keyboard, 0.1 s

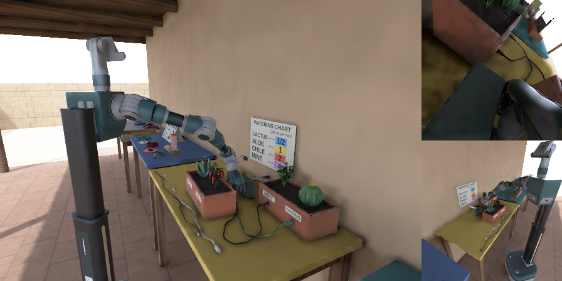R 160 599 1218, 0 99 11, 40 10 -91, 12, tips 17 27 107, 18 66 108, 7 44 74, -10 40 63, -22 39 57. Base. Camera 626, 0 23 97, 100 1 0

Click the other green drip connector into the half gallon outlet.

> a1 r10 z5 ring 0 0 1 little 0 0 2
